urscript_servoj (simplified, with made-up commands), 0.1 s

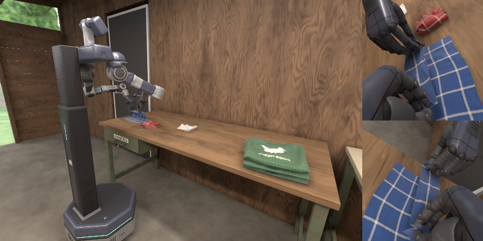R joints 15 64 -87 75 78 -51 -23, 480 88 892, 0 0 -100, 20 98 0, 0, tips 15 41 123, 21 56 125, 4 56 124, -12 51 122, -28 53 109. L joints 60 56 -76 75 89 -81 -73, 485 250 891, 0 0 -100, -15 99 0, 0, tips 16 -42 123, 21 -57 125, 4 -57 125, -12 -52 122, -28 -54 110. Torso joints 624. Base. Camera -526 -1191 1243, 76 59 -26, 62 -78 2
right: servoj([0.2551, 1.1190, -1.5180, 1.3052, 1.3617, -0.8915, -0.4069])
right: rq_move(255)
right: set_thumb([0.015, 0.041, 0.123])
right: set_index([0.021, 0.056, 0.125])
right: set_middle([0.004, 0.056, 0.124])
right: set_ring([-0.012, 0.051, 0.122])
right: set_little([-0.028, 0.053, 0.109])
left: servoj([1.0394, 0.9825, -1.3297, 1.3065, 1.5563, -1.4139, -1.2778])
left: rq_move(254)
left: set_thumb([0.016, -0.042, 0.123])
left: set_index([0.021, -0.057, 0.125])
left: set_middle([0.004, -0.057, 0.125])
left: set_ring([-0.012, -0.052, 0.122])
left: set_little([-0.028, -0.054, 0.110])
set_torso([0.624])
set_base([0.000, 0.000, 0.0000])

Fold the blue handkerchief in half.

right: servoj([0.2597, 1.1019, -1.5355, 1.3362, 1.3250, -0.8798, -0.3695])
right: set_thumb([0.016, 0.047, 0.121])
right: set_index([0.021, 0.050, 0.123])
right: set_middle([0.004, 0.054, 0.124])
right: set_ring([-0.012, 0.052, 0.122])
right: set_little([-0.027, 0.053, 0.109])
left: servoj([1.0663, 0.9654, -1.3424, 1.3202, 1.5515, -1.4293, -1.3107])
left: rq_move(255)
left: set_thumb([0.016, -0.049, 0.120])
left: set_index([0.021, -0.052, 0.124])
left: set_middle([0.004, -0.056, 0.124])
left: set_ring([-0.012, -0.053, 0.121])
